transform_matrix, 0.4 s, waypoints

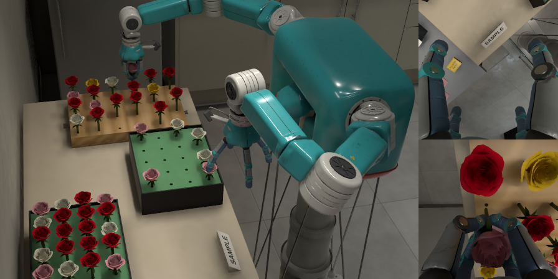R 473 -582 76, 1 0 -100, 74 67 1, 5, tips 0 -9 123, 8 0 124, 0 10 124, -11 0 124. L 350 227 305, 0 0 -100, 0 -100 0, 126, tips 0 73 123, 73 0 123, 0 -73 123, -73 0 123. Base. Camera 752 1315 1259, -23 -76 -61, -96 26 3
right matrix: -0.669 0.743 0.012 0.473 0.743 0.669 0.001 -0.582 -0.007 0.010 -1.000 0.076; gripper: 0.005; thumb: 0.000 -0.009 0.123; index: 0.008 0.000 0.124; middle: 0.000 0.010 0.124; ring: -0.011 0.000 0.124
left matrix: 1.000 0.000 -0.003 0.350 0.000 -1.000 0.000 0.227 -0.003 0.000 -1.000 0.305; gripper: 0.126; thumb: 0.000 0.073 0.123; index: 0.073 0.000 0.123; middle: 0.000 -0.073 0.123; ring: -0.073 0.000 0.123
base: 0.000 0.000 0.000

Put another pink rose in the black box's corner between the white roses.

right matrix: -0.676 0.737 0.003 0.455 0.737 0.676 0.010 -0.542 0.006 0.009 -1.000 0.162; gripper: 0.000; thumb: 0.000 0.000 0.118; index: -0.006 0.000 0.115; middle: 0.000 -0.005 0.116; ring: 0.004 0.000 0.116
left matrix: 1.000 0.000 -0.001 0.349 0.000 -1.000 0.000 0.227 -0.001 0.000 -1.000 0.305
